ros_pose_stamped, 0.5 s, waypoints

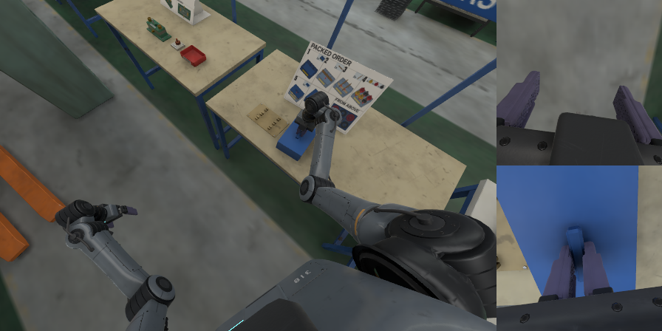R 468 -491 85, 0 0 -100, -92 -39 0, 15. L 527 418 51, 0 0 -100, 0 -100 0, 94. Base. Camera 208 -28 805, 31 -18 -93, -51 -86 0
right_pose: {position: {x: 0.4677, y: -0.4909, z: 0.0853}, orientation: {x: 0.833, y: -0.553, z: 0.000, w: 0.002}}
right_gripper: {position: 0.0151}
left_pose: {position: {x: 0.5266, y: 0.4185, z: 0.0511}, orientation: {x: -1.000, y: 0.000, z: 0.000, w: 0.000}}
left_gripper: {position: 0.0940}
base: {forward: 0.0000, left: 0.0000, turn_left: 0.000}

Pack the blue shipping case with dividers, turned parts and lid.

right_pose: {position: {x: 0.4679, y: -0.4910, z: 0.0895}, orientation: {x: 0.833, y: -0.553, z: -0.001, w: 0.002}}
right_gripper: {position: 0.0361}
left_pose: {position: {x: 0.5270, y: 0.4183, z: 0.0510}, orientation: {x: -1.000, y: 0.000, z: 0.000, w: 0.000}}
base: {forward: 0.0001, left: 0.0000, turn_left: 0.000}
